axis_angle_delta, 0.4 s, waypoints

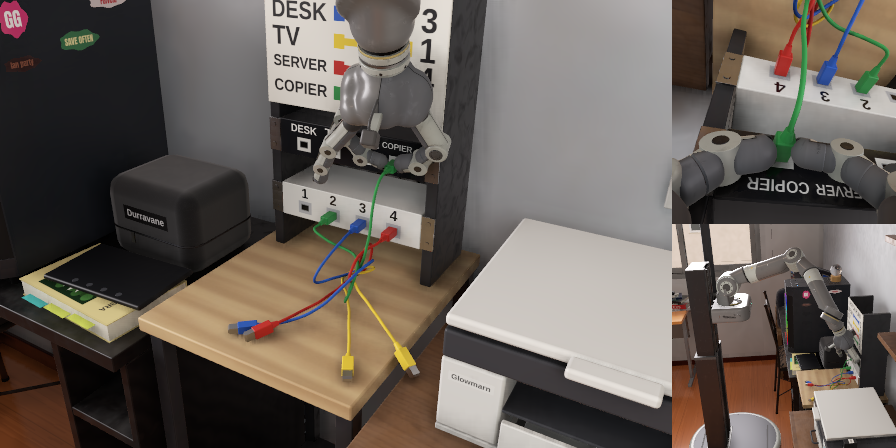R 673 -344 187, 42 13 -90, -25 97 3, 9, tips 0 -17 157, 30 94 176, 0 15 160, -30 95 176. Camera -58 -725 495, 76 49 -44, 54 -84 0

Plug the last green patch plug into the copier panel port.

position: -0.2 0.4 -0.1; rotation: 0.08 -0.94 0.33 0.3; gripper: 0.0; thumb: 0.0 1.0 -0.5; index: 0.0 0.0 0.0; middle: 0.0 -1.8 -0.9; ring: 0.0 0.0 0.0
